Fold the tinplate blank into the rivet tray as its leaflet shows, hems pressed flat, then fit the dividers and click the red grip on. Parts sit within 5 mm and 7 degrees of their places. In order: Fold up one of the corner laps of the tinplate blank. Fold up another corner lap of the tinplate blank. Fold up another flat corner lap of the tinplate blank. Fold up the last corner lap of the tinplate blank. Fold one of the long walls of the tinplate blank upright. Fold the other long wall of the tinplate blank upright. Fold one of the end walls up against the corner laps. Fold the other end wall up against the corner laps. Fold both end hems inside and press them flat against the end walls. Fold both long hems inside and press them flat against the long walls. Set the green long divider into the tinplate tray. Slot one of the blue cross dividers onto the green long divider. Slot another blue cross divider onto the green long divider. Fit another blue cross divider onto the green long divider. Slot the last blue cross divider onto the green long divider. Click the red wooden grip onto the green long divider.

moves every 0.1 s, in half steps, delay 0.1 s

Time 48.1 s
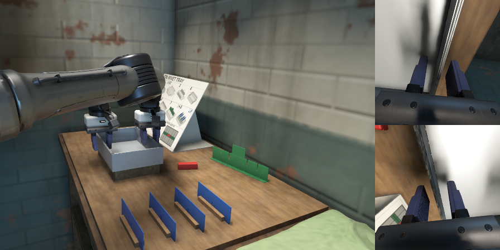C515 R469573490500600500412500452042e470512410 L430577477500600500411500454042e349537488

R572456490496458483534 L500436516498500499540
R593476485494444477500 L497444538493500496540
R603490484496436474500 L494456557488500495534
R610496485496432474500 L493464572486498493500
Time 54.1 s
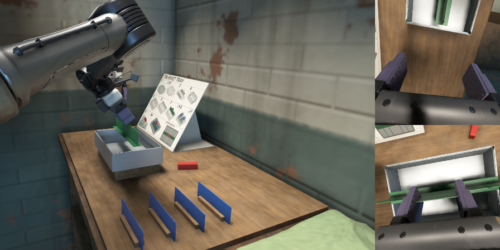C515 R450555484550583526547500412055e466488406 L427549526516594469411500454094e362518484

hold
R499500502500502500500
R499504504
R499516502
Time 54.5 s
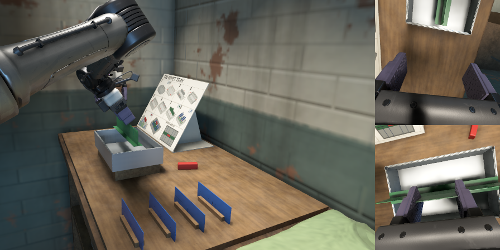C515 R450555485550583526546500411055e465488406 L427549526516594469411500454094e362518484

R500528502
R500536500
R500540500
R498544500
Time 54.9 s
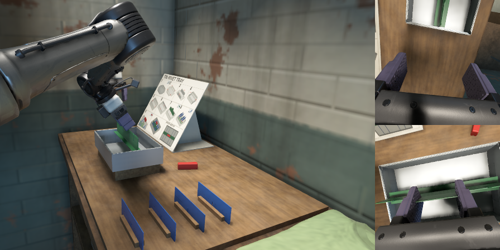C515 R450562485550583526546500411055e465492408 L427549526516594469411500454094e362518484

R498550500
R500544500
R500532498
R500516500
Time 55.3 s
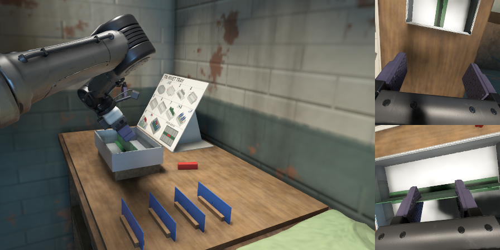C515 R450570485550583526546500411055e465497410 L427549527516594469411500454094e362518484

R500506500
hold
hold
R500502500500500500525
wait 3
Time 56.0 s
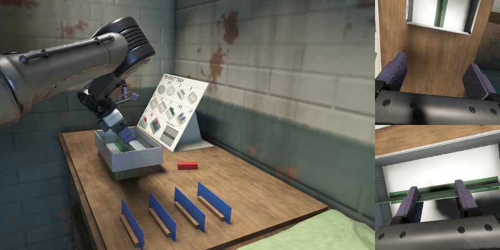C515 R450572485550583526546500411055e465498410 L427549527516594469411500454094e362518484

hold
hold
hold
hold
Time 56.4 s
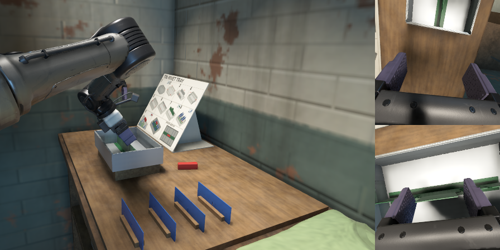C515 R450572485550583526546500411080e465498410 L427549527516594469411500454094e362518484

R500482500
R500450500
R503420495499498502460
R505402486499494502460e513436468
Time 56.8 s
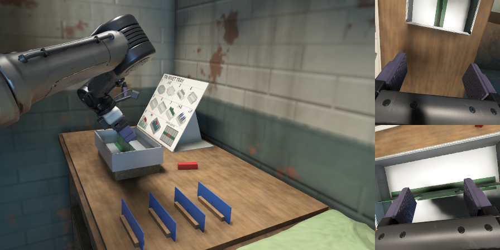C515 R450566485550583526546500411080e466493408 L427549527516594469411500454094e362518484

R515418459492482502460
R525454419484464504500
R537490385477450506460
R540502372475442508460
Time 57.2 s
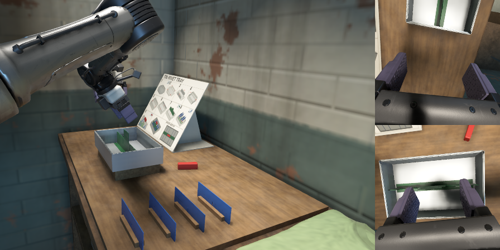C515 R453552477545585528558496418064e473484399 L427548527516594470411500454094e362518484

R540506370475440508500e592490382
R540508370475440508500e582496376
R540520370475442506500e576510376
R540536370475444506500e567526382
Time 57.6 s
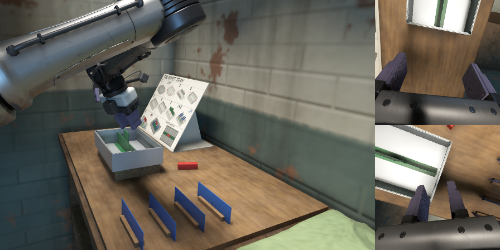C515 R462553447526593527589488455024e495482368 L427549527516594469411500454094e362518484

R537548375475444508500e558536386
R537556377477446508500e550542386
R536560380477446508500e545564385
R535560378477446506500e539576383
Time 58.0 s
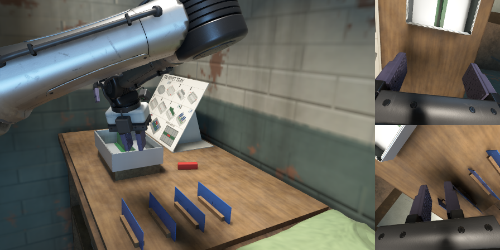C515 R469563421512597520599489494024e506491345 L427549527516594469411500454094e362518484

R537562377477446506500e529588379
R538560379477446506500e517580380
R534554390479452505500e506572391
R528542413483462504500e497550416
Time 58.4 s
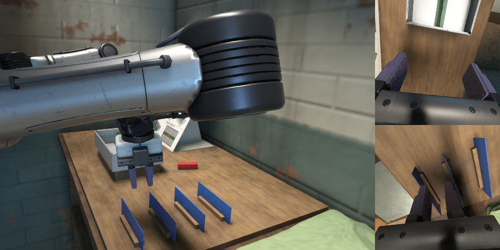C515 R475574399503600508596494529024e509504326 L427549527516594469411500454094e362518484

R519526444488474503500
R508512475
hold
hold
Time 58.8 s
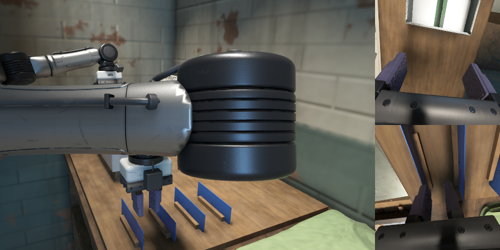C515 R479580386500600500588500548024e509511313 L427549526516594469411500454094e362518484

hold
B497502499
B489505498
B483508497
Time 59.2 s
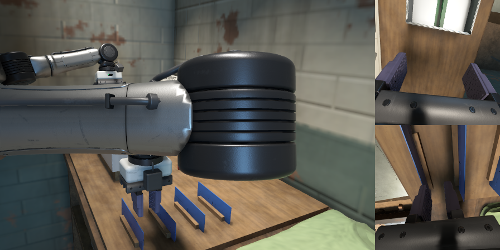C515 R479579386500600500588500547024e507511312 L427548526516594469411500454094e360518483

B484509498
hold
hold
hold
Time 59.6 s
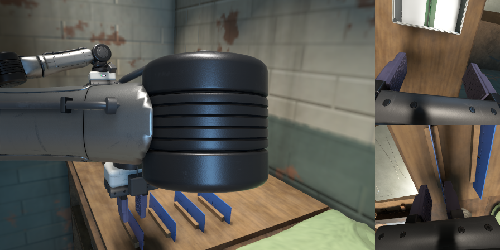C515 R472580382500600500588500547024e502511309 L421549523515594469411499454094e356518481

hold
hold
hold
hold
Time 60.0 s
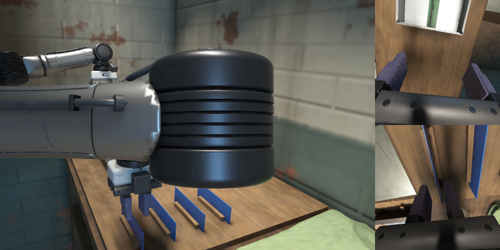C515 R473580383500600500588500547024e503511310 L422549523516594469411500454094e357518481

hold
hold
hold
R500524500
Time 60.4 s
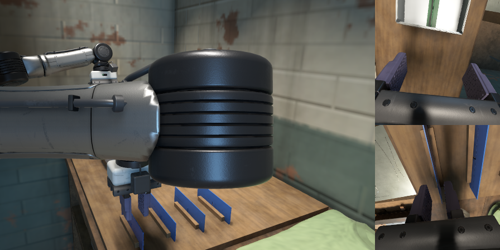C515 R474580383500600500588500547024e503511310 L422549523516594469411500454094e357518481

R504544499500498500476
R504544499
R500528500
R500514500
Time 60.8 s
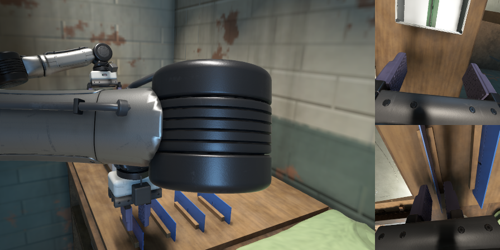C515 R474587383500600500588500547014e503514311 L422549523516594469411500454094e357518481

hold
hold
hold
hold
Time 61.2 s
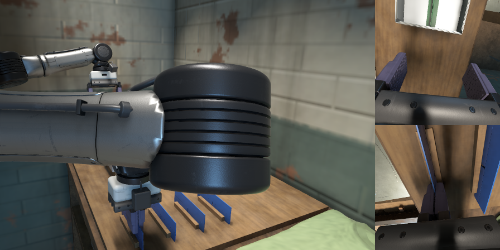C515 R474588383500600500588500547001e503514311 L422549523516594469411500454094e357518481

R500482500
R500460502
R500426502
R499400504
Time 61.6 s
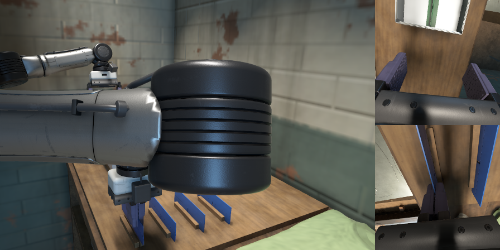C515 R474580383500600500588500547001e503512309 L422549523516594469411500454094e357518481

R494384518500506500500
R486388536500516500500
R475416572500528500500e503442580
R464452604500540500500e502440621
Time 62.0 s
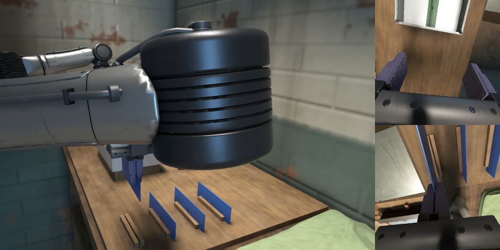C515 R472558390500600500593500538001e503503315 L422549523516594469411500454094e357518481

R456480622500546500500e495448644
R453494625500548502500e485462644
R453500623500548502500
R455502625500550500500
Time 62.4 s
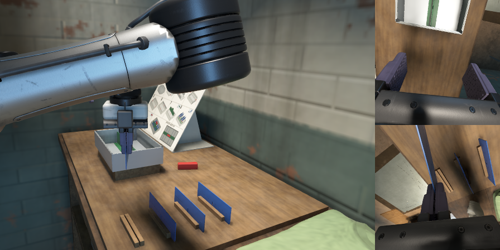C515 R463556415500600500600500505001e500494344 L422549523516594469411500454094e357518481

R455502625500550500500
R454502627502550500500
R455502625502548500500e443492619
R455502625502548500500e434494616
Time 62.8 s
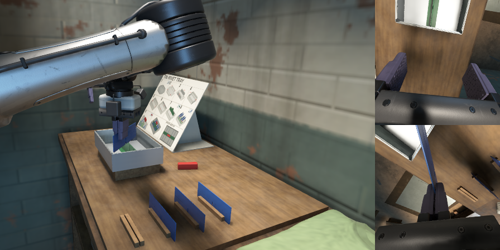C515 R454556441500600499595500470001e491492371 L422549523516594469411500454094e357518481

R456502627502550500500
R456502627502550500500
R456500627500548500500
R457500626500548500500
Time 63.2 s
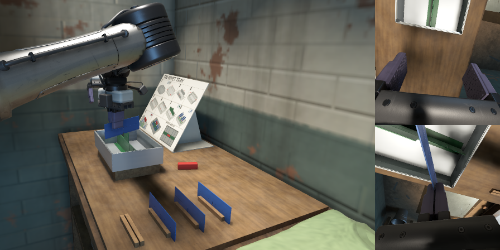C515 R445556467500600499580500439001e475494393 L422549523516594469411500454094e357518481

R456502622502548500500
R459502617502546500500
R464508604502542500500
R471512588502534500500
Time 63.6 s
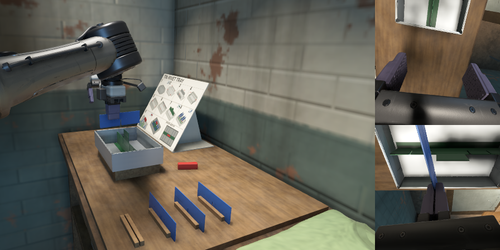C515 R437556489499600499559500419001e459499408 L422549523516594469411500454094e357518481

R481526563501524498500 L500500500
R493544531501512498500
R502546510
R506526500
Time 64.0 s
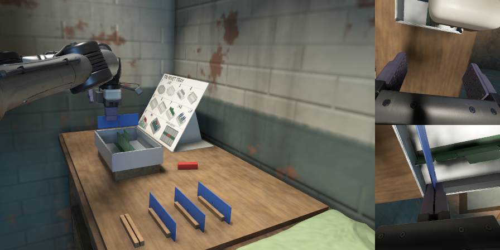C515 R433563499500600500546500411001e440511418 L422549523516594469411500454094e357518481

hold
hold
hold
hold
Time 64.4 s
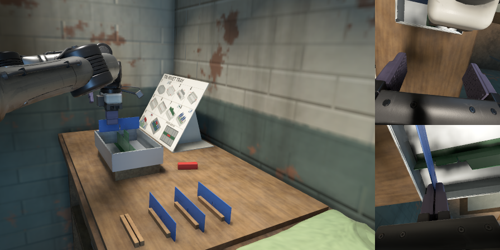C515 R433564499500600500547500411001e440511418 L422548523516594469411500454094e357518481

hold
R502500500
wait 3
R500510498
R498524499498502500500
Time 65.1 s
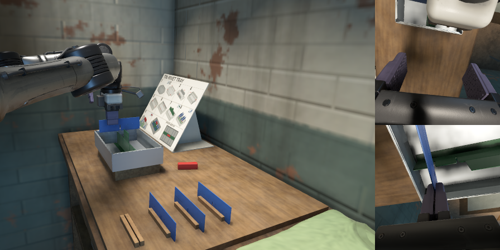C515 R434564499500600500547500412001e441511418 L422549523516594469411500454094e357518481

R498532499
R498534500
R500538500
R500546500
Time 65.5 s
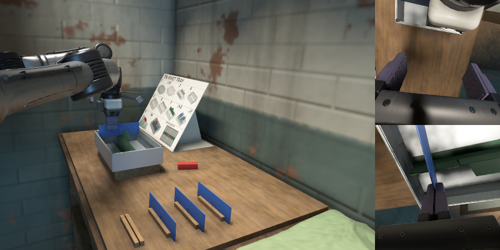C515 R433570499500600499546500411001e440515418 L422549523516594469411500454094e357518481

R500542500
R500532500
R500518500
hold
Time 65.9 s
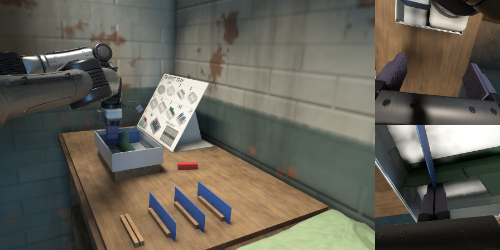C515 R433578499500600499546499411001e440519419 L422549523516594469411500454094e357518481

hold
R500500500500500500517
hold
hold
hold
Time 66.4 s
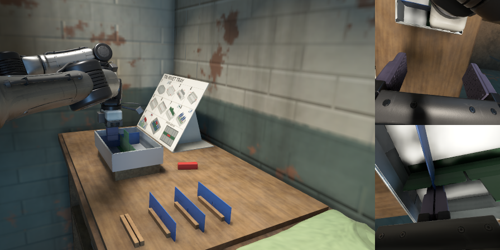C515 R433578499500600499546500411006e440519419 L422549523516594469411500454094e357518481

hold
hold
R500496500500500500506
R500468500
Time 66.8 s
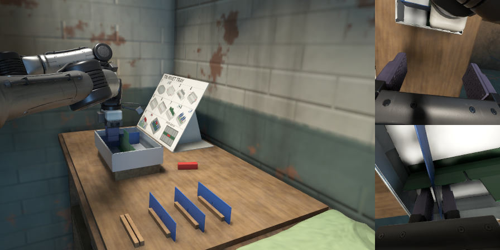C515 R433578499500600499546499411024e440519419 L422549523516594469411500454094e357518481

R503438497500498500500
R514422480500490500500
R526430456500482500500
R543456423500470500500
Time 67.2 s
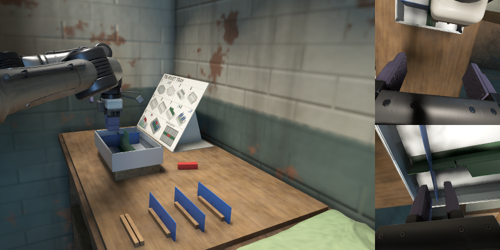C515 R436565495500600500552500414024e448509415 L422548524516594469411500454094e357518481

R553482400500460500500e621442424
R560498384499452502500e622456412
R562500379499450502500e614466403
R564502377500448500500
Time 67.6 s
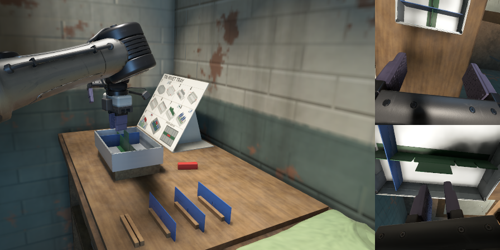C515 R447562473500600500575500434024e472499397 L422548523516594469411500454094e357518481

R566502376500448500500
R566502376498448500500
R566504376498448500500
R564510377498448500500
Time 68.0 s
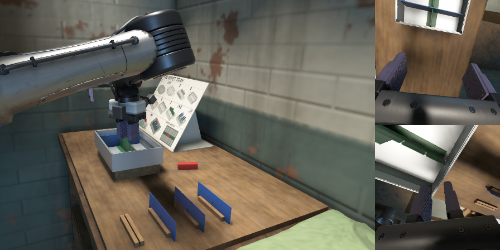C515 R460562448500600500594500466024e490496374 L422549523516594469411500454094e357518481

R564516377498448500500e560510378
R564524379498448500500e550514378
R564528379500450500500e542518372
R564532379500450500500
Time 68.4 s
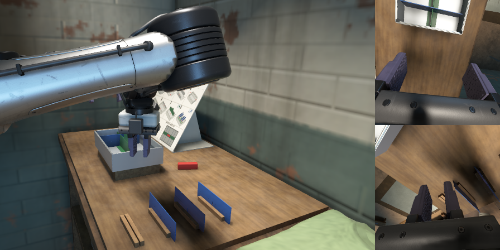C515 R473566423500600500600500501024e501499349 L422549523516594469411500454094e357518481

R562532379498450500500
R561532382498450500500
R560532386500452500500
R547540410500462500500
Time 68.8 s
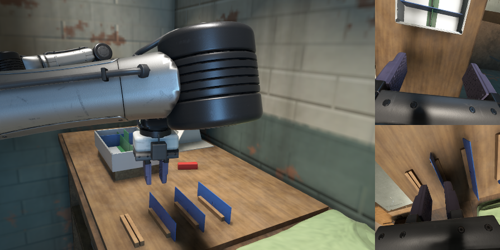C515 R485573399500600501593500536024e504507321 L422549523516594469411500454094e357518481

R530550441498474500500e496524443
R515540476
R507518494500496498500
hold
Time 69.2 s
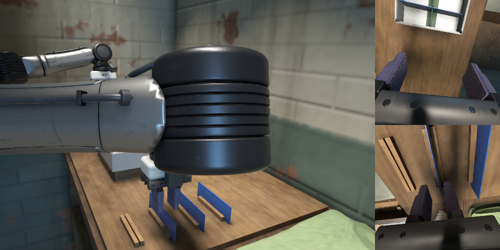C515 R489580391500600500588500547024e503511313 L422548523516594469411500454094e357518481

hold
R500518502
R501536506500498500476
R501540506
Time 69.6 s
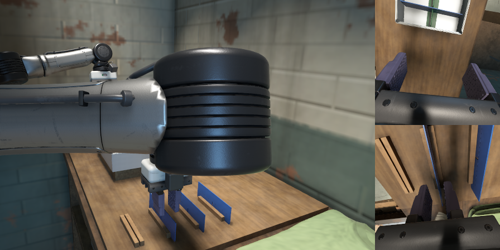C515 R489584391500600500588500547024e504512315 L422549523516594469411500454094e357518481

R503528503
R502514500
hold
hold
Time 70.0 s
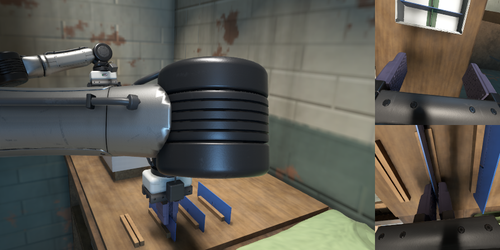C515 R490588391500600500588500548002e504513316 L422549523516594469411500454094e357518481

hold
hold
R502482501
R502460501500500500500
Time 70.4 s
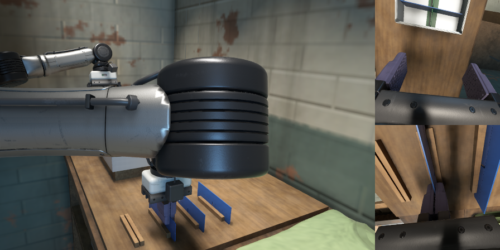C515 R489587391500600500588500548001e504513315 L422549523516594469411500454094e357518481

R502424501
R499398504500502500500e494468485
R490382519500508500500e495454503
R479388538500516500500e497446528
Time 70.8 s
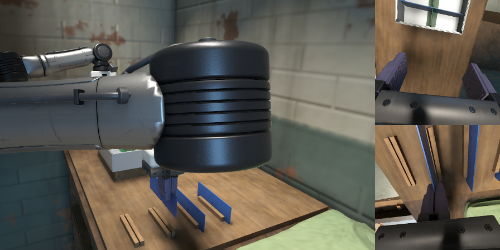C515 R489568392500600500589500545001e503507313 L422549523516594469411500454094e357518481

R464416571500532500500
R450454597500544500500
R440482612500552500500
R435496617500554500500e482466634
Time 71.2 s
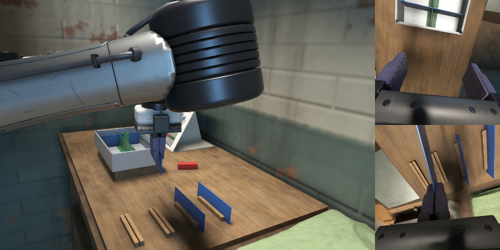C515 R482556407500600500597500524001e503499326 L422549523516594469411500454094e357518481

R435500617500556500500e472470635
R437500617500556500500e465478631
R439500618500554500500e456482627
R437500619502554500500
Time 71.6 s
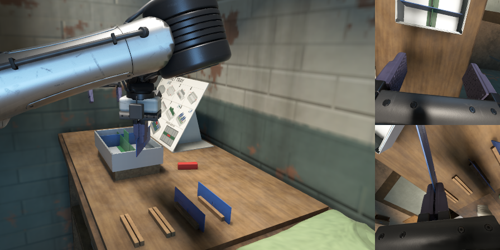C515 R467555435500600499598500480001e495492360 L422548523516594469411500454094e357518481

R437502619502556500500
R439500616502556500500
R439500616502554500500
R439500618502554500500
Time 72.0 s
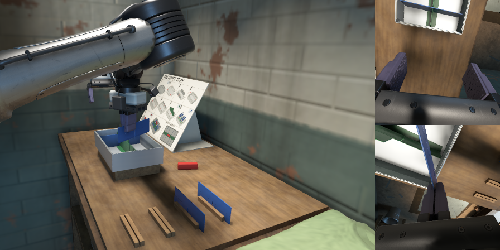C515 R454556459500600499583499444001e482492384 L422549523516594469411500454094e357518481

R439500618502554501500
R440502616500554500500
R446506604500550500500
R454514588502542500500
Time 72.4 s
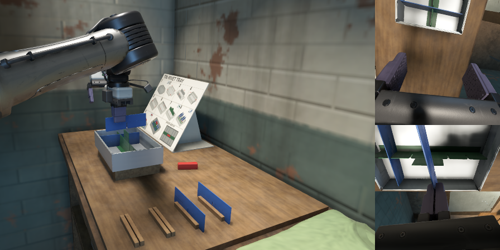C515 R442556482499600499556500417001e462497405 L422549523516594469411500454094e357518481

R474534554502526500500
R493548522
R505538503
hold
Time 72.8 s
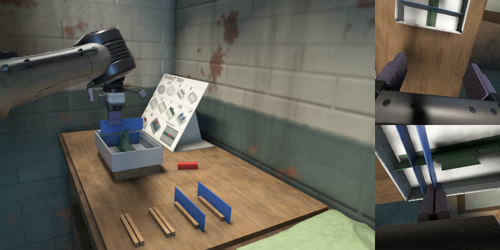C515 R438563489499600500546500411001e455504411 L422549523516594469411500454094e357518481

R502500501
hold
hold
R502502500500502498500
